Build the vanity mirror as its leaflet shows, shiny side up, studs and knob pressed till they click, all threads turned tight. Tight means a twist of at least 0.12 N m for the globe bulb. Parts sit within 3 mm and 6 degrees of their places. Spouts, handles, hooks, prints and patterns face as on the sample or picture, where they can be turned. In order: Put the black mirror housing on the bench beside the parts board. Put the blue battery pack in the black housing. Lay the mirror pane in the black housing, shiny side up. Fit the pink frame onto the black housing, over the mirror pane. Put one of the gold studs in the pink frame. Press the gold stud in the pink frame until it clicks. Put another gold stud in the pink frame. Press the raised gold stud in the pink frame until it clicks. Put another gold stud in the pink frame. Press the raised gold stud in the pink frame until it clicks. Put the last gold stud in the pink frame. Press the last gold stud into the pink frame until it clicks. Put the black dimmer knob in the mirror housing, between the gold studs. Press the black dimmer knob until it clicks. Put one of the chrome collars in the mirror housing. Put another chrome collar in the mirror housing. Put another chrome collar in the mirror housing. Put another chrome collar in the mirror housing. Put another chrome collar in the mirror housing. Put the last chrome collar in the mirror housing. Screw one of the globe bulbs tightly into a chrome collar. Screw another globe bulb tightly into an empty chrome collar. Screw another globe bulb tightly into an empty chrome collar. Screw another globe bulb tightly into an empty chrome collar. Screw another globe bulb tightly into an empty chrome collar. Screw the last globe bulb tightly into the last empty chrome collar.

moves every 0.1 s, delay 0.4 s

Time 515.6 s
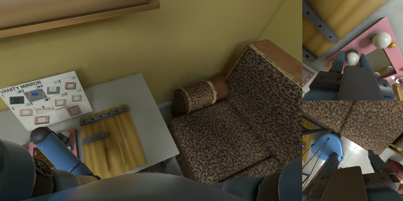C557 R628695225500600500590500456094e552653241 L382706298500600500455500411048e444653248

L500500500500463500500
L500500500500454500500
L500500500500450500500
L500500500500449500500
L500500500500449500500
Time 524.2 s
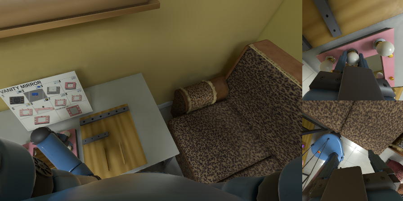C557 R628695225500600500590500456094e552653241 L382706298499600500482500402036e444653248

hold
hold
hold
hold
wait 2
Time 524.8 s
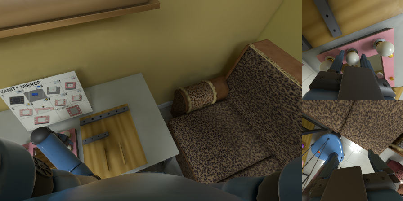C557 R628695225500600500590500456094e552653241 L382707298499600500482500402052e444653248

L499499500500501500500
L499499500500502499500
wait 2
L500499500
L501494500
L502486500500500500518
L502476500
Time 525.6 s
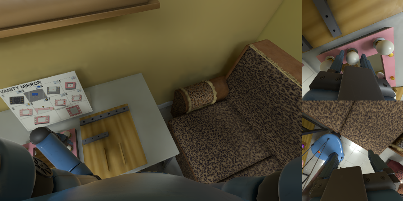C557 R628695225500600500590500456094e552653241 L381706298500600500480500402052e444653248

L501469500
L500473500
L500482500
L499491500
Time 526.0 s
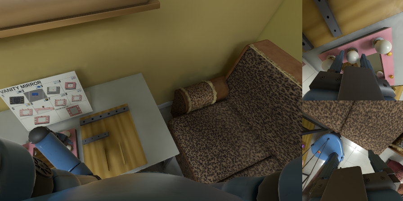C557 R628695225500600500590500456094e552653241 L382703298500600500480500402052e444653248

hold
hold
hold
hold
